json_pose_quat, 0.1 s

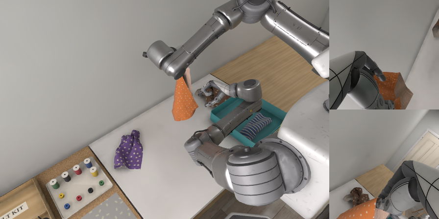R 632 -32 1182, 9 -33 -94, 25 -91 34, 0, tips 17 39 135, 18 53 135, 7 49 67, -11 46 60. L 566 -104 996, 37 59 -72, -92 17 -34, 29, tips 13 -19 134, 17 -82 135, 7 -47 80, -11 -43 71. Base. Camera -22 549 1783, 58 -41 -70, -62 -79 -5
{"right": {"position": [0.632, -0.032, 1.182], "rotation": [0.172, 0.976, 0.130, 0.023], "gripper": 0.000, "thumb": [0.017, 0.039, 0.135], "index": [0.018, 0.053, 0.135], "middle": [0.007, 0.049, 0.067], "ring": [-0.011, 0.046, 0.060]}, "left": {"position": [0.566, -0.104, 0.996], "rotation": [0.364, -0.639, 0.672, 0.090], "gripper": 0.029, "thumb": [0.013, -0.019, 0.134], "index": [0.017, -0.082, 0.135], "middle": [0.007, -0.047, 0.080], "ring": [-0.011, -0.043, 0.071]}, "base": [0.000, 0.000, 0.000]}

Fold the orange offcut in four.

{"right": {"thumb": [0.019, 0.059, 0.128], "index": [0.022, 0.034, 0.126], "middle": [0.007, 0.048, 0.068], "ring": [-0.011, 0.046, 0.061]}, "left": {"position": [0.568, -0.098, 0.991], "gripper": 0.022, "thumb": [0.014, -0.024, 0.134], "index": [0.017, -0.078, 0.135]}}
